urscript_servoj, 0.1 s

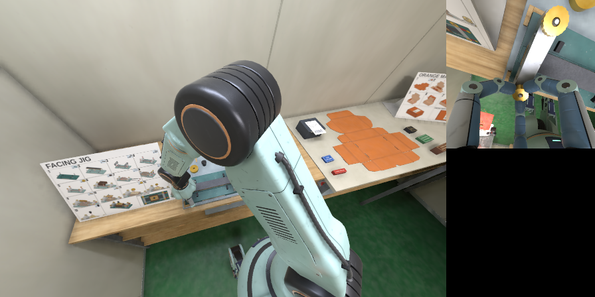R joints -41 32 117 -10 26 149, 312 288 68, 0 0 -100, -16 -99 0, 17, tips 0 -17 131, 16 4 132, -15 8 132. Torso joints 290. Base. Camera 44 192 734, 59 -15 -79, -24 -97 0
servoj([-0.7112, 0.5500, 2.0498, -0.1747, 0.4534, 2.5933])
rq_move(224)
set_thumb([0.000, -0.017, 0.131])
set_index([0.016, 0.004, 0.132])
set_middle([-0.015, 0.008, 0.132])
set_torso([0.290])
set_base([0.000, 0.000, 0.0000])

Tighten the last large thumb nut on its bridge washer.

servoj([-0.7117, 0.5453, 2.0506, -0.1738, 0.4571, 2.6799])
rq_move(250)
set_thumb([0.000, -0.007, 0.123])
set_index([-0.004, 0.007, 0.121])
set_middle([-0.002, -0.005, 0.120])
